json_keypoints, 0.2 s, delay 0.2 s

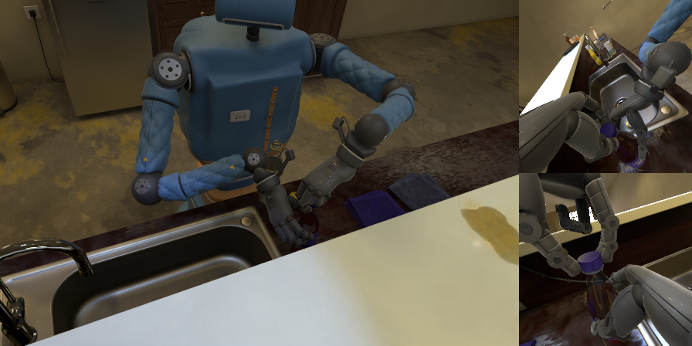R 571 -29 118, 43 66 -62, 84 -54 0, 49, tips 16 13 124, 26 78 124, 6 81 124, -15 77 121. L 567 -31 220, -1 0 -100, -18 98 1, 25, tips 21 -27 123, 26 -70 125, 6 -67 124, -14 -43 56. Camera 1040 -462 923, -61 35 -71, 41 91 10
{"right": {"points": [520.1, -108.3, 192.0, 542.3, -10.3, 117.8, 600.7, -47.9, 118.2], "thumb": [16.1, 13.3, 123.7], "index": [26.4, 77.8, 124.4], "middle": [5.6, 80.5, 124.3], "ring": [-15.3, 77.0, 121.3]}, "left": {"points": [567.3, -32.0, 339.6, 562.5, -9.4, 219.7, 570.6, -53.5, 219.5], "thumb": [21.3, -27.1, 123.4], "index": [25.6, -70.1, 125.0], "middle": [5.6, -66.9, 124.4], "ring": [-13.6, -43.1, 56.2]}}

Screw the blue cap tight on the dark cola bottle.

{"right": {"points": [521.0, -109.4, 190.3, 548.7, -14.9, 116.5, 594.9, -44.3, 116.5], "thumb": [16.1, 41.8, 117.9], "index": [27.4, 64.8, 122.9], "middle": [5.6, 71.5, 123.3], "ring": [-17.3, 73.3, 120.2]}, "left": {"points": [567.7, -32.4, 356.2, 560.6, -0.6, 236.4, 573.4, -63.0, 236.1], "thumb": [19.0, -15.5, 123.4], "index": [26.8, -80.7, 125.0], "middle": [5.6, -78.6, 124.5], "ring": [-13.6, -41.1, 62.2]}}
